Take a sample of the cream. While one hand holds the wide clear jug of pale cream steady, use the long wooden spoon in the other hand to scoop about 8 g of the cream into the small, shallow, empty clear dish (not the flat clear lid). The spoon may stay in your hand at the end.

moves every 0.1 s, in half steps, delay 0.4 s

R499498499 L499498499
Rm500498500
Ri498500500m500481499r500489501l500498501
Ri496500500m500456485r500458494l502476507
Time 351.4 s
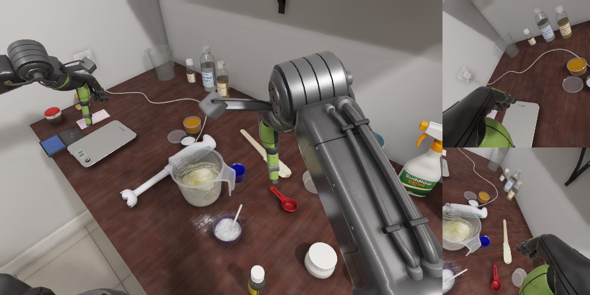C544 R514587335500600500502500600096t515488623i521606624m504606625r487607622l472604602e525564240 L400600401500600500499500400096t515512623i521394624m504394625r487393622l472396602e332564339

Ri495500500m502445462r502437467l506446496
Rm502459456r503449447l507439468
Ri498500500m502482469r502477457l505461455
Rl501489465
Rm500499494r500500496l500500486
Rm500500495r500500498l500502495
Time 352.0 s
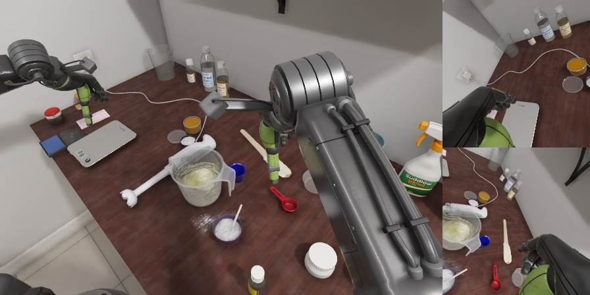C544 R514587335500600499502501600073t515488623i516605624m505548591r489543591l477550598e525564240 L400600401500600500499500400096t515512623i521394624m504394625r487393622l472396602e333564339

Rr500500498l500501497 Lt500501499i500498499
Rr500500498 Lt500508497i500491496m500495498r500498499
Rr500500498l501500498 Lt499515492i500484491m500490494r500492495l499495497
Rr500500498 Lt501520487i500478485m500481487r500485490l499489492
Lt499517487m500481486r500483488l498482484
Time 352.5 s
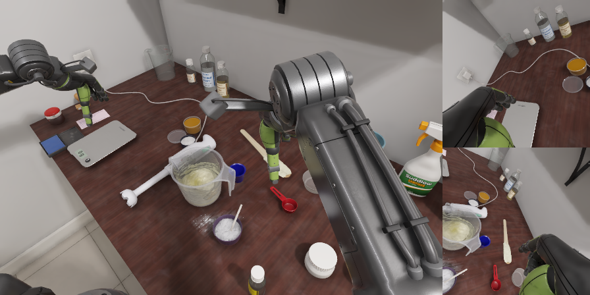C544 R514587335500600499502501600072t515488623i515605624m506543574r490540569l478539561e525564240 L400600401500600500499500400096t515512623i521394624m504394625r487393622l472396602e333564339

Rr500501499 Li500490490m500487490l499487487
Lt500506494i500495494m500494494r500492494
Lr500494495l499496495
Rt500501500i500499500 Lt501500499i500499499m500499499l500498497
R497504508501496499500t500512501i500489501 L502502496500502494500l500499499
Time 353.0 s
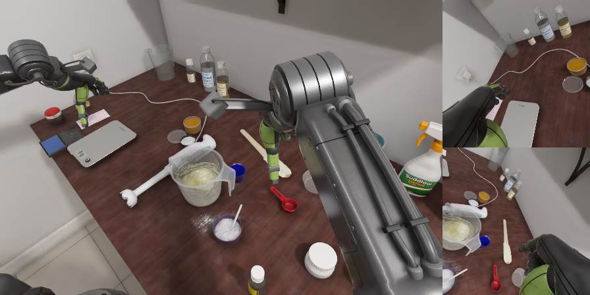C544 R514587335500600499502501600072t515488623i515605624m506543574r490540567l479539559e525564240 L400600401500600500499500400096t514535609i521372610m504372610r487375609l470379589e333564339

R498514527504488496500t500512501i500488501 L509506492498506486500l500499500
R498524545506480492500t500513499i500485495 L517512489495510477500l500499499
R499530558507476490500t500511493i499490494 L524516488495512472500l500499499
R501536565507474490500t500507495i500493493 L527520485497512467500
R500538568509472489500t500504494i500498495 L529520484496514466500
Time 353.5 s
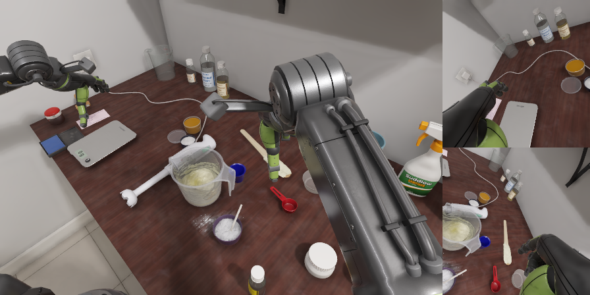C544 R514589337502600501498499600057t515497624i516596625m506543574r490540567l479539559e526565243 L401601400505600499497499400096t515536606i521370607m504370608r487369604l470376584e331566339

R500536568509472489500t500502499i500499500r500500499 L529520484496514466500
R500536568509472489500t500506498i500496500m500500499r500500498l500500499 L529520484494514464500
R500536568509472489500t498501498i500500499m500500501r500500499l500499500 L529520484494514464500
R502536567509472489500t500499498 L529520484496514466500
R502536567509472489500m500500501r500500501l500500501 L530522485496514466500
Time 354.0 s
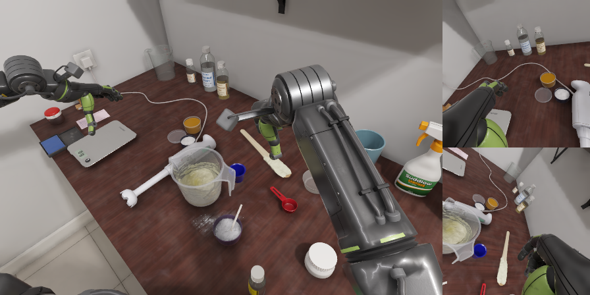C544 R515599355510599509472494596040t515509618i515584617m506543574r490540567l479539559e531578260 L410606396533594492484498401096t515536606i521370607m504370608r487369604l469375583e323576340

R502536567509472489500 L529522487496512466500
R500536568508470488500 L530522483494514464500
R500536568509472486500 L530520483496514466500
R501540565510472488500 L530522485496514466500
R502544564509472489500 L532522484496514466500
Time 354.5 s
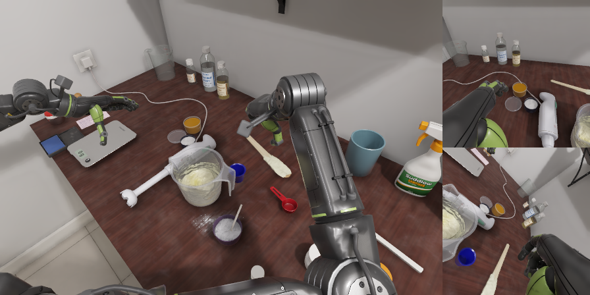C544 R517611375515597519447492584040t515509616i515584616m506543575r490540566l479539560e529599281 L420612393560578482471500404096t515536606i521370607m504370608r487369604l469375583e319591339

R502550564509470489500 L533524486494514464500
R502560561509470489500 L533524486496514466500
R502568558510470488500 L536532483497510470500
R501574557510470488500 L540540479497508476500
R502572552510472488500 L545546477498506483500
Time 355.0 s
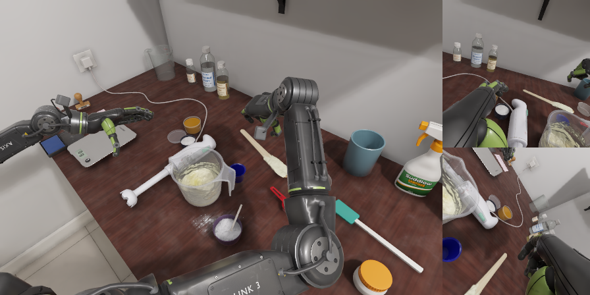C544 R518623394518594530425494565040t515509616i515584616m506543575r490540566l479539560e520607298 L430618388578555469459507409096t515536606i521370607m504370608r487369604l469375583e321609337

R504566548509474489500 L545552477499504490500
R502552537507480490500 L539548480
R499534525504486493500 L526534484
R498516513503492494500 L515518489
R497502503
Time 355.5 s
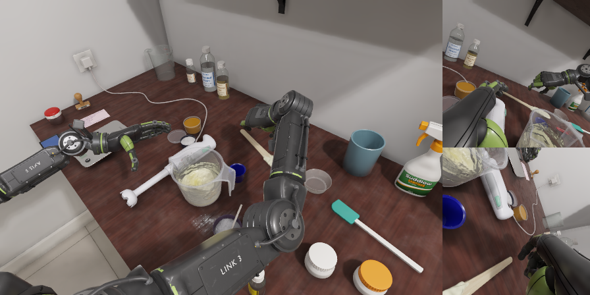C544 R519644410517589542409498542040t515509616i515584616m506543575r490540566l479539560e509610313 L442630383584538461454513412096t515536606i521370607m504370608r487369604l469375583e332626332

hold
hold
hold
hold
hold
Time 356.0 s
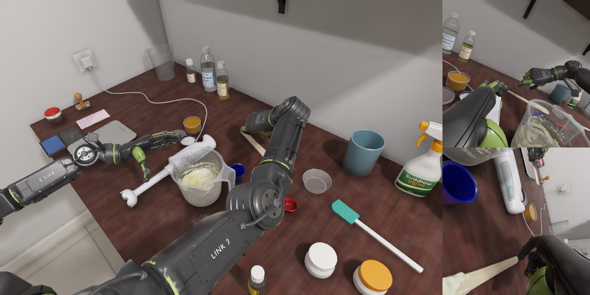C544 R519649414517587545406500535040t515509616i515584616m506543575r490540566l479539560e504608319 L446635381584537461454513412096t515536606i521370607m504370608r487369604l469375583e335629331

R496494493 L496496496
R496492493 L496494496
hold
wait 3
Re504490499
R496498498e510482496
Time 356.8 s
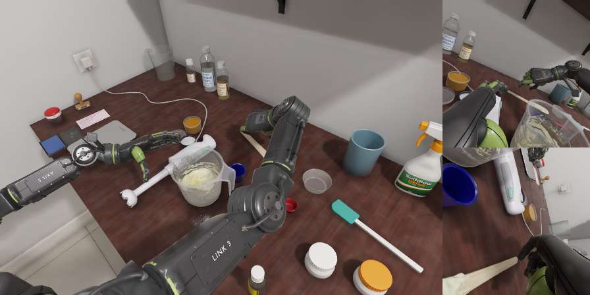C544 R519649413517587545406500535040t515509616i515584616m506543575r490540566l479539560e505608318 L445634381584538461454513412096t515536606i521370607m504370608r487369604l469375583e334629331

R497496497e511482498
Re509484497
R497496497e507484499
Re506484500
R496498496e507482502
Re504482502
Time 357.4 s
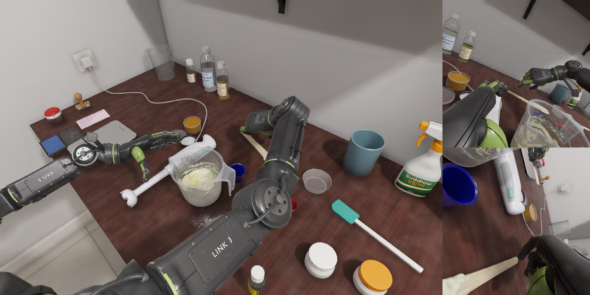C544 R519649413517587545407500535040t515509616i515584616m506543575r490540566l479539560e507605317 L445634381584538461454513412096t515536606i521370607m504370608r487369604l469375583e334629331

Re503484503
R497498497499500501500e500482506
R497498497e500482506
Re500484503
hold
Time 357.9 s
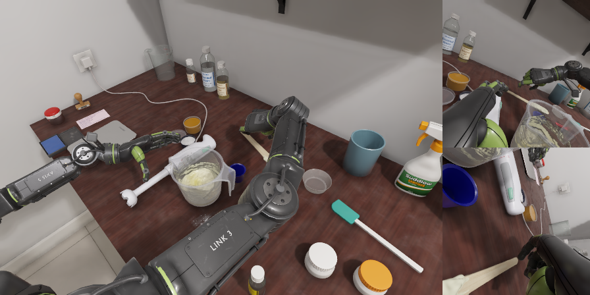C544 R519649413518587546407500536040t515509616i515584616m506543575r490540566l479539560e509600316 L445634381584538461454513412096t515536606i521370607m504370608r487369604l469375583e335628331

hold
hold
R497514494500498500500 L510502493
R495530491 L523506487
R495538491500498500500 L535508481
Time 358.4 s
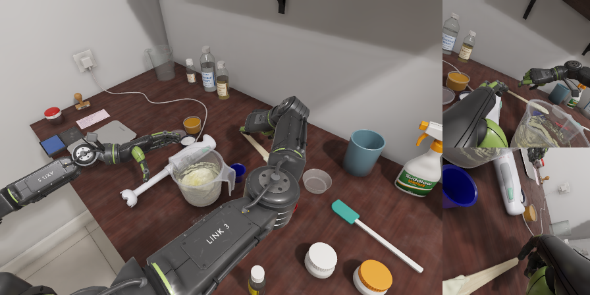C544 R519649413517588545407500536040t515509616i515584616m506543575r490540566l479539560e510597316 L445634381584538461454513412096t515536606i521370607m504370608r487369604l469375583e334629331

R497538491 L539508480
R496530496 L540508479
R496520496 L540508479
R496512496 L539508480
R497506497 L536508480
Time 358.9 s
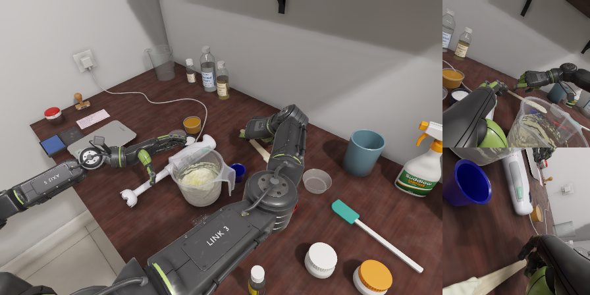C544 R519657412516588545406500534040t515509616i515584616m506543575r490540566l479539560e509601316 L452637378584538461454513412096t515536606i521370607m504370608r487369604l469375583e339629331

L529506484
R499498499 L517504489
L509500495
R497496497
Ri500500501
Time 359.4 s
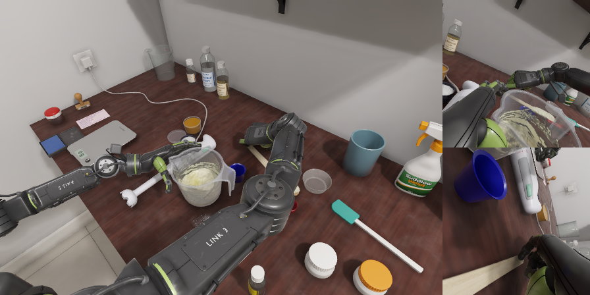C544 R518661412516588545406500534040t515509616i515584616m506543575r490540566l479539560e508603317 L463639373584538461454513412096t515536606i521370607m504370608r487369604l469375583e346630331

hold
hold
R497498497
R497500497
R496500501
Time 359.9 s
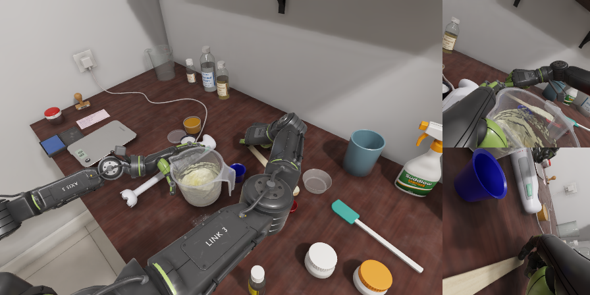C544 R518661412516588545406500534040t515509616i515585617m506543575r490540566l479539560e508603317 L464640373584538461454513412096t515536606i521370607m504370608r487369604l469375583e347630331

R494500505501502499500i500499500
R488500514503508497500
R485500522503512497500i500500499
R484500526504514499500
R482498528504514499500
R481498529504514496500
